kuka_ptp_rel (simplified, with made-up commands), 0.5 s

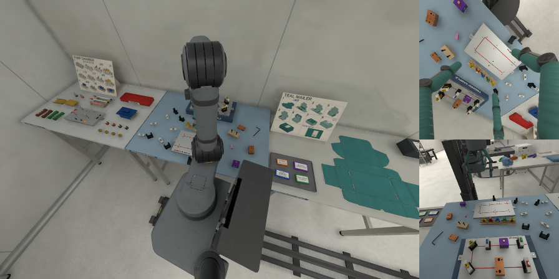R joints 82 -21 0 122 -19 68 -80, 205 -375 301, 0 0 -100, 0 100 0, 128. Torso joints 885. Base. Camera -33 101 849, 22 -54 -81, -93 -38 0

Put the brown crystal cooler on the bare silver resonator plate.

PTP_REL {A1 -0.02, A2 0.03, A3 0.16, A4 -0.12, A5 0.00, A6 -0.01, A7 -0.01}
SET_base({forward 5.1, left 0.3, turn_left -15.92})
